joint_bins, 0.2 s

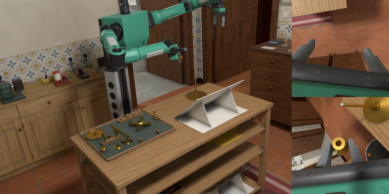R joints 76 44 -85 114 -73 46 38, 502 -17 323, -7 77 -63, 30 -59 -75, 36. L joints 107 57 -92 85 -82 104 -101, 623 419 483, 0 0 -100, -77 64 1, 110. Torso joints 754. Base. Camera 1444 -1738 902, -54 74 -40, 83 55 -10

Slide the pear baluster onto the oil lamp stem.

134 118 122 129 96 129 110 0 128 128 128 128 128 128 128 255 128 128 128 128
